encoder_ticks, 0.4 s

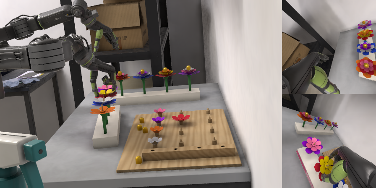R joints 109 81 -109 134 57 -67 66, 418 -302 132, 5 2 -100, 99 -9 5, 35, tips 16 11 125, 15 80 126, 7 43 70, -10 40 63, -22 40 57. L joints 98 12 -81 64 -116 80 -128, 646 36 235, 0 0 -100, -100 0 0, 96, tips 15 12 123, 21 -106 124, 4 -106 125, -13 -107 122, -28 -104 102. Torso joints 379. Base. Camera -356 -1619 482, 56 79 -24, 80 -59 -10
3293,2967,803,3573,2693,1281,2800,35,16,11,125,15,80,126,7,43,70,-10,40,63,-22,40,57,3167,2188,1123,2776,725,2956,591,96,15,12,123,21,-106,124,4,-106,125,-13,-107,122,-28,-104,102,379,0,0,2048

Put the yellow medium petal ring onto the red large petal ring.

3308,2968,820,3573,2721,1264,2787,45,16,4,125,15,87,126,7,43,71,-10,40,63,-21,40,57,3167,2188,1123,2777,725,2956,591,96,15,12,123,21,-106,124,4,-106,125,-13,-107,122,-28,-104,102,379,0,0,2048
